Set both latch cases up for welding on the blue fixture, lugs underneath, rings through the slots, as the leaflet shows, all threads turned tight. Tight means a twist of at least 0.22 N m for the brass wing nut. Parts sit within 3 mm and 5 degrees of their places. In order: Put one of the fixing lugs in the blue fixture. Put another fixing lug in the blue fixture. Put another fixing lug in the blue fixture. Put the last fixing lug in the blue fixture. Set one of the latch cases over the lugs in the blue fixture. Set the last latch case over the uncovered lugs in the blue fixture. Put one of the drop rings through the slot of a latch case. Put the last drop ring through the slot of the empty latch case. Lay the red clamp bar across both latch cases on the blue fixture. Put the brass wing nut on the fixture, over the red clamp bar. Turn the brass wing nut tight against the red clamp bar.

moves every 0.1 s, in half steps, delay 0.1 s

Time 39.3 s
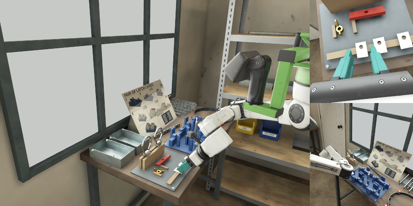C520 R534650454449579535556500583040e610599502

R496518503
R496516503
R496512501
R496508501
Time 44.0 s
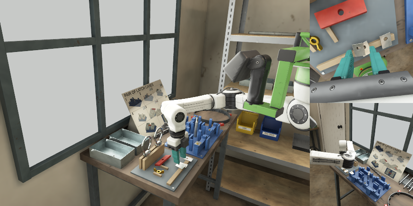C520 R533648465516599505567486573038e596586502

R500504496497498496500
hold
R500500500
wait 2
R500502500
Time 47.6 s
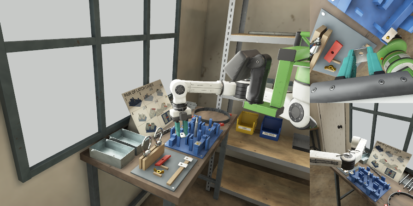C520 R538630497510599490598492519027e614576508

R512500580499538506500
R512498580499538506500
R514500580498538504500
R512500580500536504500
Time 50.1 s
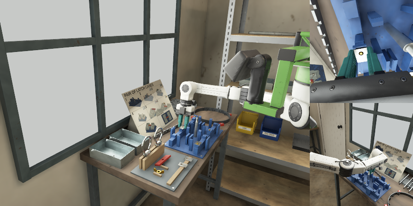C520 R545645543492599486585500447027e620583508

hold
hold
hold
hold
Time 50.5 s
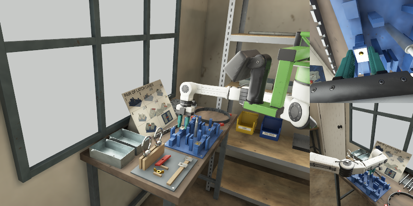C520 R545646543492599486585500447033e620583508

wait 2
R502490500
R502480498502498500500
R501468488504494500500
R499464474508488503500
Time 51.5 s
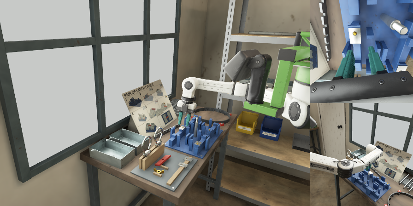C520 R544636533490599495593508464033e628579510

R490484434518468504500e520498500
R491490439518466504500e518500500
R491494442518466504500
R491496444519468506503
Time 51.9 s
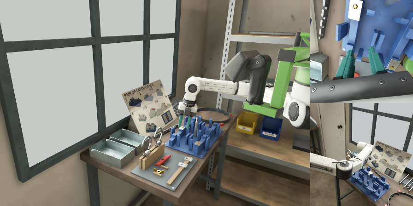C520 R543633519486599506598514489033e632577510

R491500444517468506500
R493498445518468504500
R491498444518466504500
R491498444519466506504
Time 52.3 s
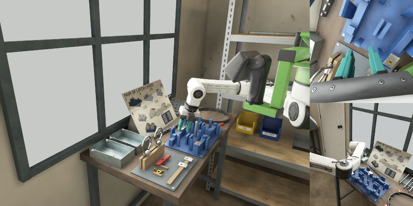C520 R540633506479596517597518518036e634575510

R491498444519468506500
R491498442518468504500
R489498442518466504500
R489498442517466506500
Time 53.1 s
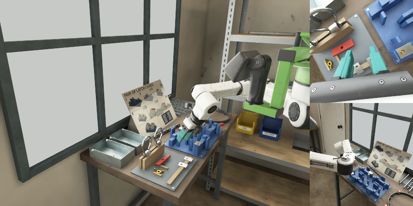C520 R536632483462588528576513563038e629572510

R492538453519468506500
R491550455519468506500
R493556459518468504500
R492552463516470504500
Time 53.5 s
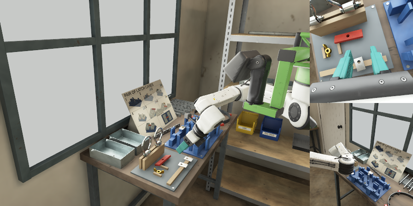C520 R534641473451582529558506581041e624575510

R493540471512478503500
R498524480508486503500
R499510490
R500504498
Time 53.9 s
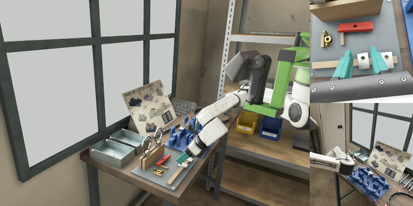C520 R533649468445579528546500589041e621580509

R500500500500500500500
hold
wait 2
R500502502
R498506502
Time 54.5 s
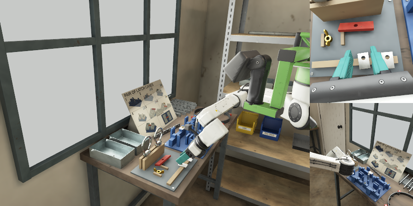C520 R533649468445579528545500589041e621581509

R496512503
R494518503e494504499
R494520503
R496518503
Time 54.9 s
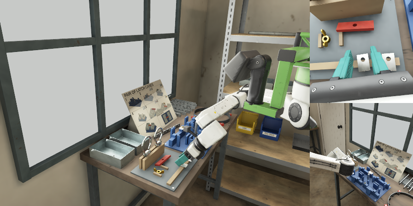C520 R532652468445579528545500589041e621582509

R498514504500502500500
R498508502
hold
hold
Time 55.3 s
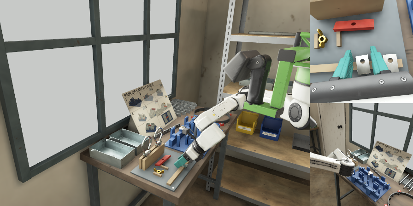C520 R531655469445579528546500589041e620584508

R500500500500500500460
hold
hold
R500498500
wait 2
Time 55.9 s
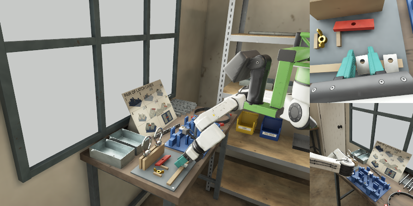C520 R531655469445579528546500589028e620584508

hold
hold
R502492502500498500500
R503482504500496500500
R510466513500490500500
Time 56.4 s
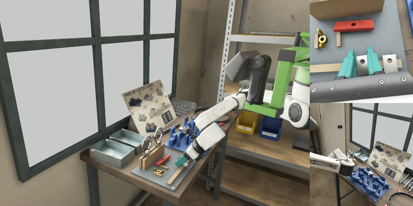C520 R532653470445579528545500589027e621582509

R517454522500480500500
R524442533500472500500
R529438540500466500500e576388503
R533438544498462500500e578372491
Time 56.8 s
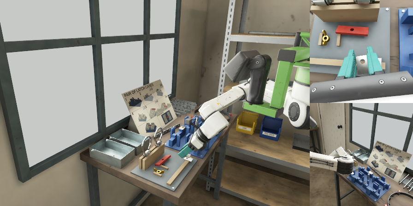C520 R536644475442579519531500595027e630571510

R535442545498462500500e569370480
R532456538498468500500e546386473
R526466535500472500500
R524478533500476500500
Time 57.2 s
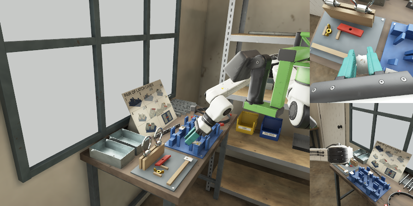C520 R543633483439579504506500600027e643545507

R522482533500480502500e528464483
R520492533500482502500
R520498531500480500500
R523498529500480500500e580596504
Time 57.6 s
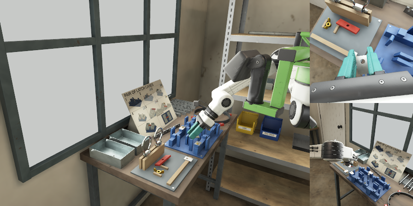C520 R547630491439579495492500600027e650537504

R530498536500474500500e585616496
R538500549500468500500
R546500556500462502500
R547498558500462502500
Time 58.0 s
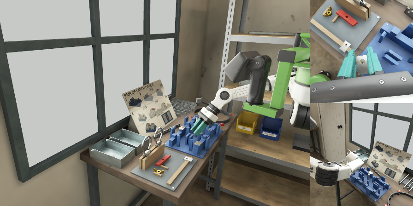C520 R554630500442579483472500596027e667560503

R547500558500462500500
R545500558502462500500
R545500558502462500500
R547500558500462500500
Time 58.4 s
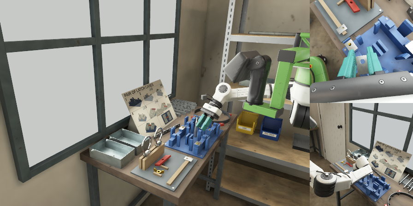C520 R564630512448579467447500584027e671572501

R547502558500462500500
R547506560500462498500
R547514558502464498500
R544522554502468500500
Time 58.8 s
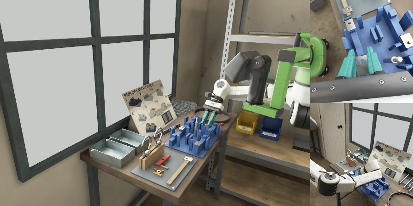C520 R575631525459579454425500567027e666575503

R533524540500476500500
R521518527500482498500
R510510515
hold
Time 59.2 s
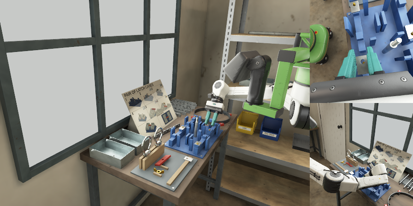C520 R581635533467579448415500553027e659578506

hold
R500498498
hold
R500506500
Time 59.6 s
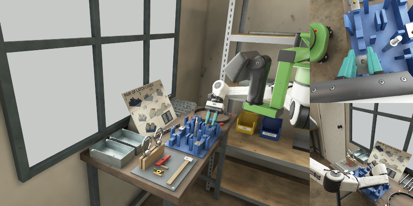C520 R581635533468579448415500553027e659578506

R500514500
R500526498
R500534498
R500534498
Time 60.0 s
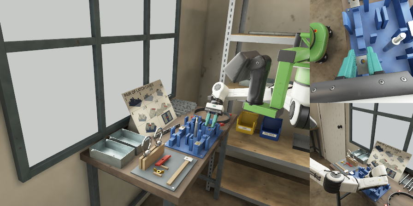C520 R581639533467579448415500553027e658579506

R502526500
R502516500502500500500
R500510498502498500510
R498506498500498500506
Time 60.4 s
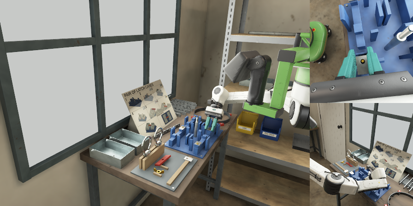C520 R582644533467579448415500553027e658582505

hold
hold
hold
hold
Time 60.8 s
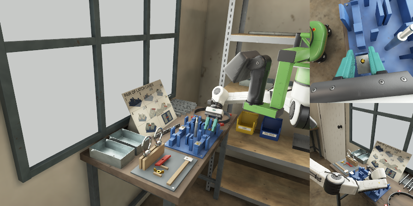C520 R581645533468579448415500553033e658583505

R502498500
hold
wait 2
R501492504
R503482504500502500500e504482500
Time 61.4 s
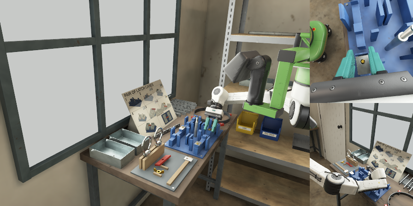C520 R582645533468579448415500553033e657583505

R498472498500510500500
R492466485500518500500
R476464463500526500500
R466464446500534500500
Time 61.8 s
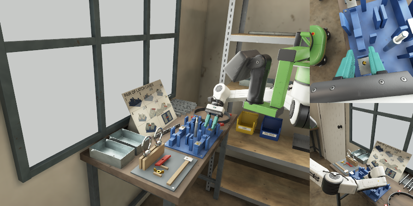C520 R579638530462579452422500563033e664578504

R462470435500538500500
R461476437500540500500
R463484441500540502500
R466494446500540502503
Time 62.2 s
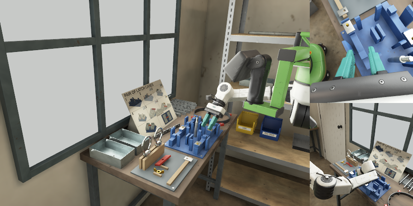C520 R572633518451580464440500580033e672576501

R468498446500540500500
R468500448500540500500
R468500450500540500500
R468500450500540500505e489434507
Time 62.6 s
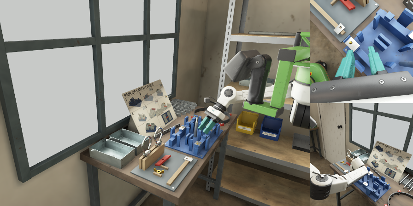C520 R565633507443579480466499594036e677571498

R470498448500538500500e466412512
R472498450500538500500e450394514
R475498459500532502500e432392512
R480498465498526502500e433412508
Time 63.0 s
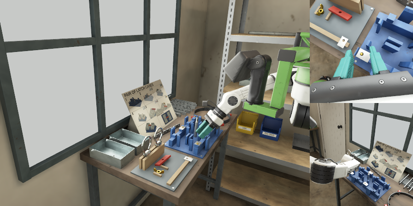C520 R559633496439579497493499600038e671553500

R484500468498524500500e451456508
R482504464498526498500e476522515
R477508459498532500500e491586523
R475518459500540500500e480616528
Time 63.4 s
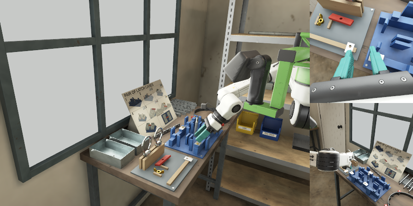C520 R555633488440579507511500599038e660544503

R476536463502542500500
R478550465502542500500
R480558467500540500500
R484554470500534500500
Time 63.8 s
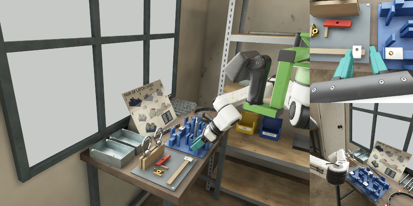C520 R550642480444579524539500592038e653570508

R491542479502524500500
R496524487502514500500
R499510494
hold
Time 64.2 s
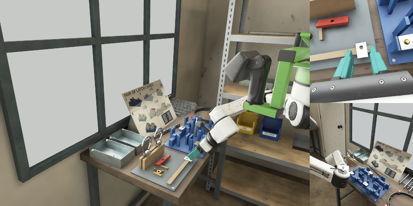C520 R548649476448578533553500585038e643586508

hold
R500502502
R498506502
R498512504
R496518503498500500500
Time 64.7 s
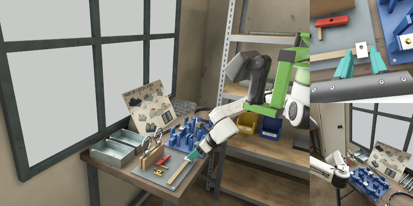C520 R547650477448579533553500585038e642587508

R496520503
R496518503e494502499
R496514501e494500501
R498508502e496502500
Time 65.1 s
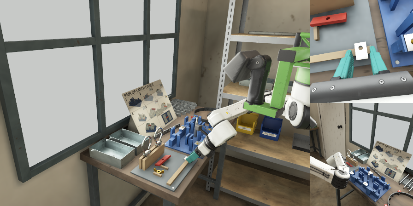C520 R546654478448579532553500585038e642588507

Re502502500
R500500500
hold
R500500500500500500462
hold
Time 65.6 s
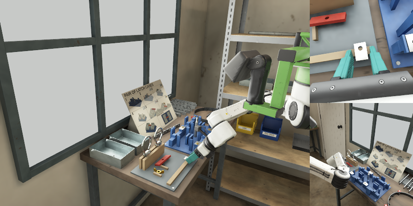C520 R546655478448579532553500585038e641589507

hold
hold
hold
hold
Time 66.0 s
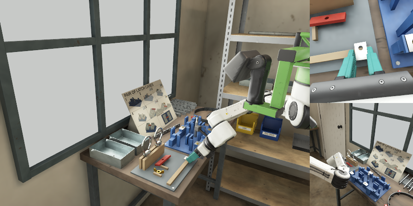C520 R546655478448579532553500585027e641589507

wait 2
R500492502
R501480506500502500500
R503458523500510500500
R507438539500520500500
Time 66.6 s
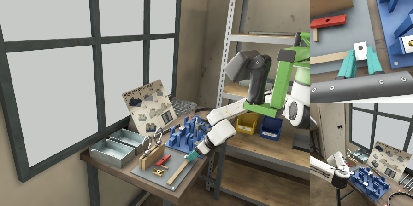C520 R547652479448579533554500584027e642587508

R511422556500528500500
R514414566500532500500e511446505
R515412572500534500500
R515414572500536500500
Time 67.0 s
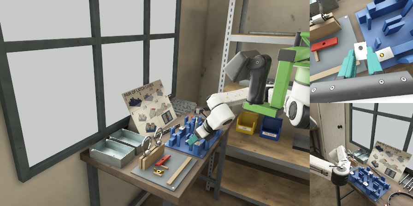C520 R549635491456579543570500571027e644579509

R515424574500536500500
R517436579500536500500
R518458587502536500500
R519480593502538500500
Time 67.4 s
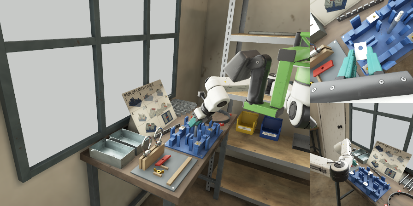C520 R553620510471579554588501547027e647568509

R521492595500538500500
R522496597500538500500
R522500597500538500500
R520500597502538498500
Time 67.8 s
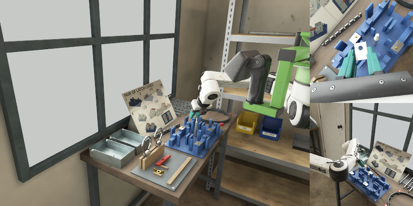C520 R557619528485579559597501524027e647568509

R521498595502538498500
R523498595502538500500
R523500595500538500500
R521500595500538500500
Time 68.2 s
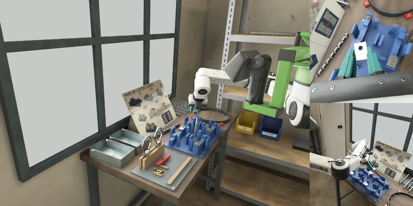C520 R562619549503579561600500496027e643568510

R521504591502538500500
R520510587502536500500
R517528577502534500500
R514544566500532500500
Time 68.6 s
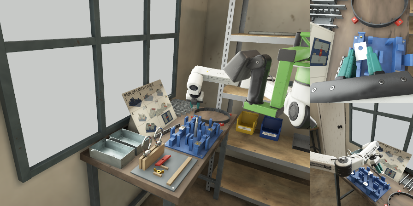C520 R566621568519579558595500469027e635569510

R513556556502528500500
R510558548502524500500
R508548533502518500500
R504532521500510500500
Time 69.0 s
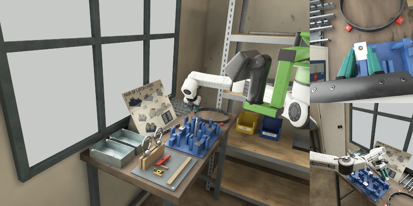C520 R569632580531579553587500450027e625575510

R503514508500504500500
R500504502
hold
hold
hold
